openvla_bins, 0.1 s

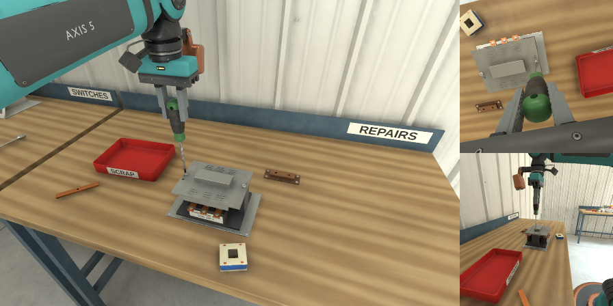R -121 -87 533, 1 81 59, -96 -16 24, 31. Base. Camera 515, -2 -81 -59

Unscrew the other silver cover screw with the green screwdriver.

127 127 128 128 163 153 52 128 128 128
